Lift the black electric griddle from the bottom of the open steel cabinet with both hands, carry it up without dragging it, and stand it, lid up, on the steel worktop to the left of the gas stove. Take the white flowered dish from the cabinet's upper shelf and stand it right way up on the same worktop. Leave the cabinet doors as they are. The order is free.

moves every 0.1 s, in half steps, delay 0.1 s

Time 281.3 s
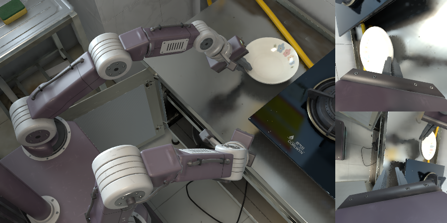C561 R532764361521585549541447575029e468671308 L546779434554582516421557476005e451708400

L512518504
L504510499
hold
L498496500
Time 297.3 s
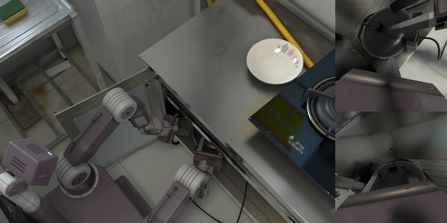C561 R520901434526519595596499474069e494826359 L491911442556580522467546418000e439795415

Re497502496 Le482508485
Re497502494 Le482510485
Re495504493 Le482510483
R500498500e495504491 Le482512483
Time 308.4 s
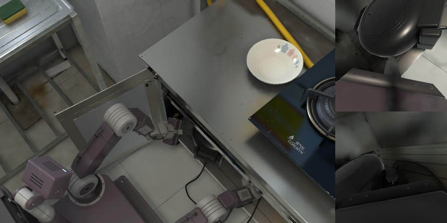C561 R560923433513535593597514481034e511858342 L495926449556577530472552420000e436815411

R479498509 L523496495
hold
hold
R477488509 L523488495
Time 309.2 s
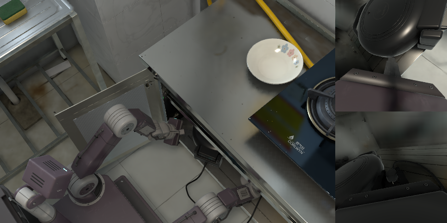C561 R561921432515537592597513479034e510854342 L495925449553579531472551419000e436813410

R477478509 L521474495
hold
L522482499
R477490509
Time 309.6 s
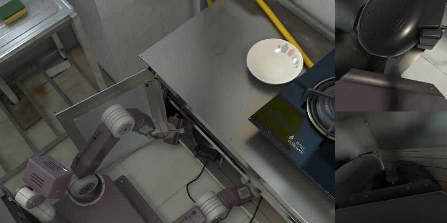C561 R560918432515537592597513479034e510851342 L495922448553579531472551419000e435811408

hold
L523484497
R476488499506496503500 L523482491503508492500
R474484486506498503500 L524480485503512490500
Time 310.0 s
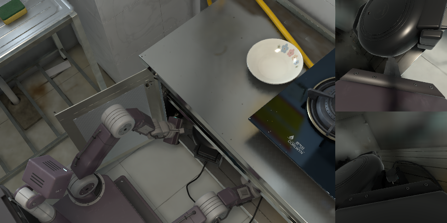C561 R560918431516537592597513478034e510850342 L495922448553579530471550419000e435811408

R472482480506498503500 L524478483503514490500
R473484478503498504500 L525478481503514492500
R473484476503500504500 L525476479503514492500
R473484474504500503500 L527476479503514490500
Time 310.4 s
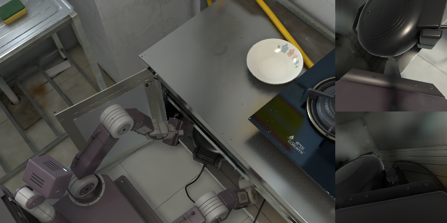C561 R560917424521536591595513472034e510843340 L495920444555579527466550421000e434810407

R473484472504500503500 L527476477503514490500
R473484472503502504500 L525476475501514490500
R474482470503502504500 L526476473501516490500
R474482470504500503500 L526476473503516490500
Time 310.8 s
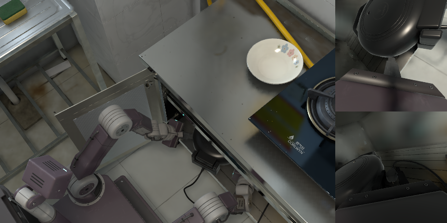C561 R559915417527536589593513466034e510838338 L496919441556579523462550422000e433809406

R475486478504500503500 L525478477503514492500
R475488491 L524480483
R476490501504494503500 L524482489501508490500
hold
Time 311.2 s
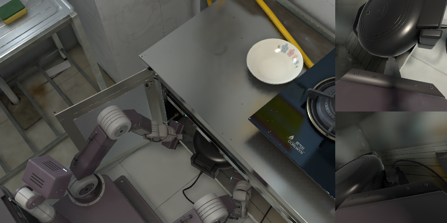C561 R558914410531536588592513462034e510833335 L496918438557579521458550425000e432807405

R478492513
hold
hold
hold
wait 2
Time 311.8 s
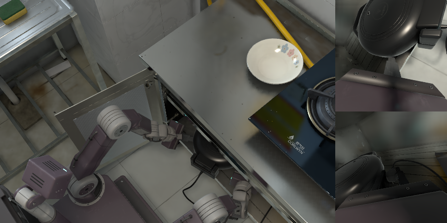C561 R558914410532536588592512462034e510833335 L496917438558579520458550425000e432807405

R478494511e503504504 Le508502503
Re505504505 L523486495e511500506
Re505502505 Le515498508
Re505502507 Le517498508
Re507502507 Le517496508
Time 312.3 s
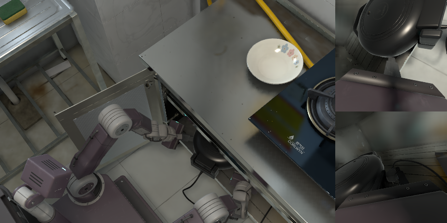C561 R558914410532536588592513462034e510833335 L496918438558579520457550425000e434807406

Re507502507 Le519496511
Re507502507 Le521494511
Re507502507 Le522494513
Re507502507 Le522496513
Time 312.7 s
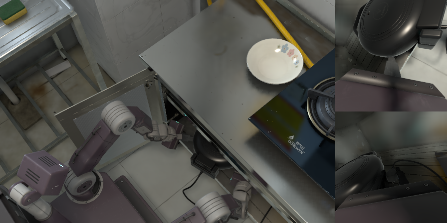C561 R558914410532536588592513462034e512832336 L497917438558579520458550425000e437805408

Re505504507 L521488493e522496513
Re505504507 Le522496513
Re503504504 Le522496513
Re503506504 Le521496511
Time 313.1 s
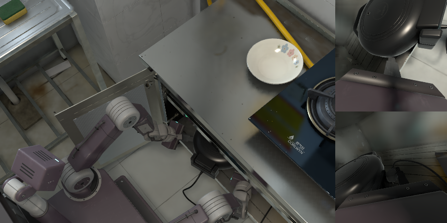C561 R558914410532536588592513462034e513831337 L496918438558579521458551425000e441803411

Re501508504 Le519498511
Re499508504 Le517498510
Re500508502 Le517498508
Re498508502 Le515498508
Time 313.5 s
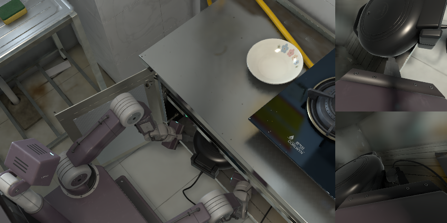C561 R558914410532536588592513462034e514831337 L496918438558579521458551425000e444802414

Re496508501 L523484495e513500508
Re494510499 Le513500506
Re492510499 Le511500506
Re492510499 Le511500506
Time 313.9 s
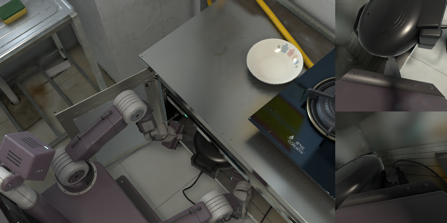C561 R558914410532536588592512462034e513831337 L497917438558579521458551425000e447801416

Re492510499 Le508502503
R476492511e492508499 Le506502501
Re492508499 Le506502501
hold
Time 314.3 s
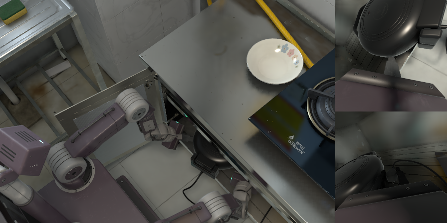C561 R558914410532536588592513462034e512832336 L496918438558579521458550425000e448801417

Re494508499 L523484495e504500499
L521484495
hold
hold
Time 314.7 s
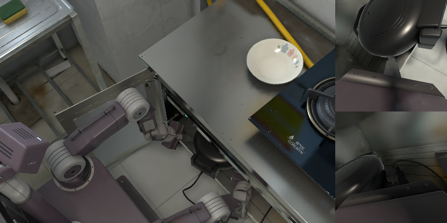C561 R558914410532536588592513462034e511832336 L496917438558579520458551425000e448800417

hold
hold
hold
L523484495
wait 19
R467490504503492504500 L516482488501506494500
R458490494503494506500 L507480481501508494500
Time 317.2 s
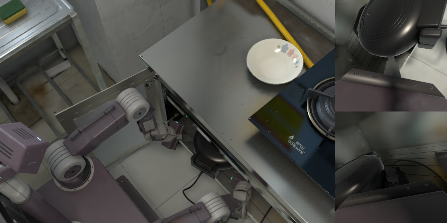C561 R558914410532536588592513462034e511832336 L496917438558579520458551425000e448800417

R455490488503494506500 L503478476499510494500
R453492486501494506500 L503480476499510496500
R451492485501496506500 L501480474499510496500
R450492485501496508500 L500480472497510496500
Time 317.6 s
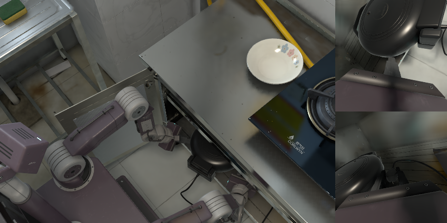C561 R554913406532538586590514460034e513827336 L493916434556581518455548425000e448798417

R448492483501494508500 L498480471497510496500
R448492481501494508500 L498480471497510496500
R446492479501494508500 L494482469496510497500
R444490478499496508500 L492482467496510497500
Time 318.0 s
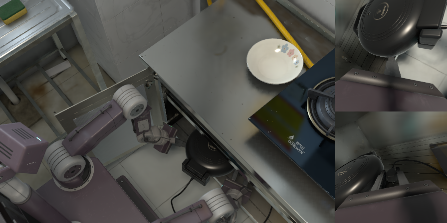C561 R547913398534542584588516456034e514821335 L487914429554583514451544424000e447793417

R443490476499496508500 L493480465496510497500
R441492476501496510500 L491480464496510497500
R439492474501496510500 L489482464494512497500
R437492473499496510500 L487482462494512497500
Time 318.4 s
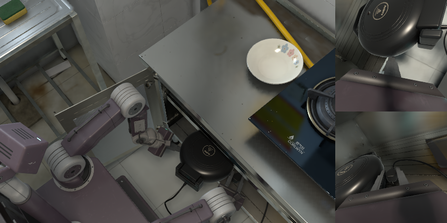C561 R541912391535546581586517453034e515817335 L481913423551585510448540425000e446791417

R435490471501496510500 L487482460494512497500
R434490469501496510500 L485482460494512497500
R432490469501496510500 L483484457493512495500
R430490468501496510500 L481484457493512495500
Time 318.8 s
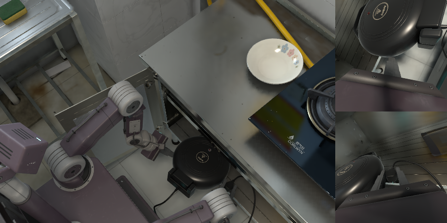C561 R532912382537551578584519449034e516814333 L474911417548588504443534425000e445787417

R428490466499496510500 L480484455494512497500
R426488464499498510500 L478484453494512497500
R424488464501498510500 L476486452492512497500
R422488463500498512500 L476486454492512497500
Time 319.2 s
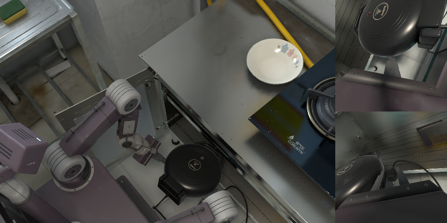C561 R522911372539556574581519444034e517814331 L465909409545589499439530427000e443785417

R426488466500496512500 L478486455492512497500
R430488468501496510500 L480488455493512495500
R440490480503496510500 L489490462493510495500
R454490496 L499492474
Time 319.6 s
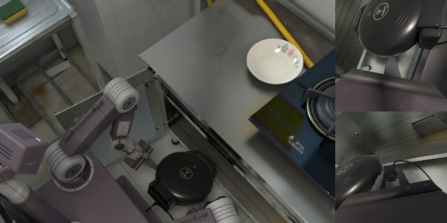C561 R512910361540560570577519440034e519817326 L457908401542591493435524428000e442785418

R467492508505492509500 L510492483
R472494512505492507500
hold
hold
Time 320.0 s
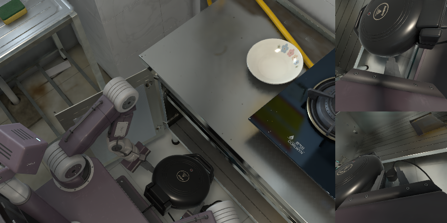C561 R509909359540562568576519438034e519818325 L455907399541591491434522428000e442785419

L517494490497506492500
hold
R476490515
R476484515e501494494 L516488488e504498501
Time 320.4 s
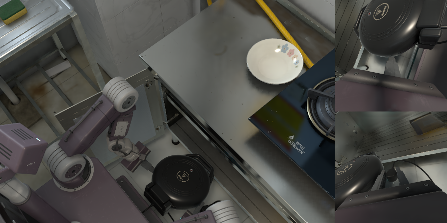C561 R509909359540562568576519438034e519818325 L455907399541591491434522429000e441785419

R476478515e501488494 L516478488e504490501
R476470515e501480494 L517470490e504480501
R476462515e501472494 L517462490e504474501
R476454515e501462494 L517454490e504466501
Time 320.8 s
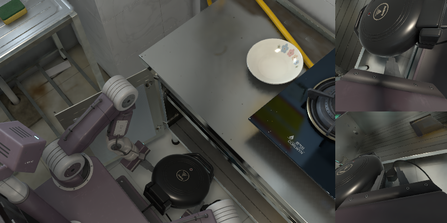C561 R509905359540562568576519438034e519813325 L454903399541591491434522429000e442780419

R476446515e501456496 L517448490e502458500
R476440515e503450496 L517442490e498450498
R476438515e503448496 L518440488e499450496
R476446515e503456494 L516448488e502458498
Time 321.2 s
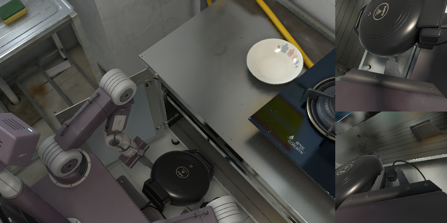C561 R509896359540562568576519438034e519805325 L455894399541591491434522429000e441772419

R476452517e501462494 L517454490e502464500
R476456517e501464496 L517456490e502466500
R476452515e501462494 L517454490e502464500
R476452515e501462494 L518454488e504466501
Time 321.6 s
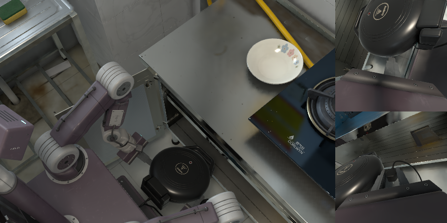C561 R509886359540562568576519438034e519793325 L454884399541591491434522428000e441760418

R476452515e501460494 L518452488e504462501
R476450515e501458496 L516450488e502460500
R476450515e501460496 L515452490e502462500
R476452515e501462496 L517454490e502464500
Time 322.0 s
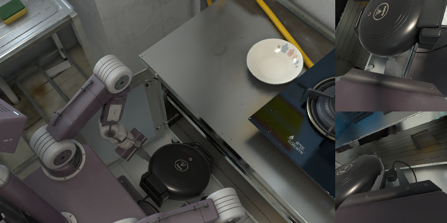C561 R509878359540562568576519438034e519786325 L454876399541591491434522429000e441753418

R476454515e501464494 L517456490e502466500
R476454515e501462496 L518456488e502466500
R476454515e501462496 L518454488e502466500
R476454517e501462496 L518454488e504466501
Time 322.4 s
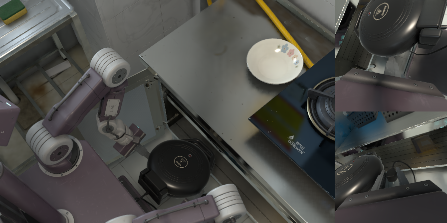C561 R509868359540562568576519438034e519776325 L455866399541591491434522428000e441742418

R476452517e501460496 L515452490e504464501
R474450515e501458494 L515452490e502462500
R474452515e503462494 L518454488e502464500
R476452515e503462494 L518454488e502464498
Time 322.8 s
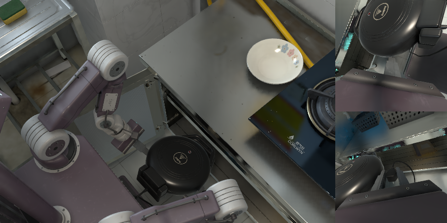C561 R509859359540562568576519438034e519767325 L454857399541591491434522428000e441734418

R476454515e501462496 L518456488e504466501
R476452515e501460496 L517454490e504464501
R476450517e501460496 L517452490e502462500
R476454517e501462496 L518454488e502464500
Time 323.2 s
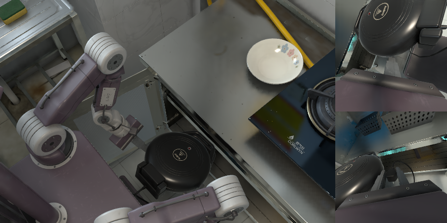C561 R509852359540562568576519438034e519760325 L455850399540591491434522428000e441727418

R476456515e501464494 L516456488e504468501
R474454515e501462494 L516454488e504466501
R474450515e501460494 L518452488e504464501
R476454515e501462496 L518456488e504468503
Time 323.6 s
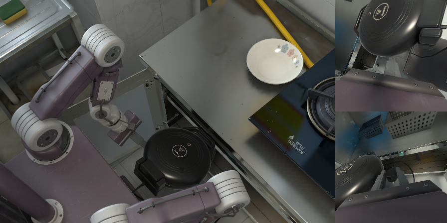C561 R509842359540562568576519438034e519750325 L454840399541591491434522428000e441716418

R476462515e501470494 L517464490e505476505
R474472517e501480496 L515472490e506484503
R474480515 L516480488
R476486515
